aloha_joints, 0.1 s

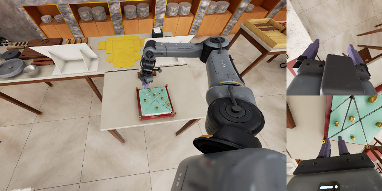R joints 69 80 -80 99 -75 -1 50, 413 -487 134, 6 9 -99, -85 53 0, 27. L joints 55 -1 -2 63 2 -87 0, 774 227 284, 50 0 -87, 0 -100 0, 94. Torso joints 455. Base. Head -61 58. Camera 193 -60 774, 25 -46 -85, -88 -48 0
[0.954, -0.020, -0.032, 1.091, 0.037, -1.521, 0.001, 1.00, 1.203, 1.398, -1.395, 1.726, -1.315, -0.020, 0.871, 0.29, 0.455, 0.000, 0.000, 0.000, -1.067, 1.019]

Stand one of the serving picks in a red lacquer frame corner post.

[0.954, -0.020, -0.032, 1.092, 0.038, -1.522, 0.001, 1.00, 1.178, 1.399, -1.366, 1.519, -1.230, 0.052, 0.956, 0.29, 0.455, 0.000, 0.000, 0.000, -1.067, 1.019]
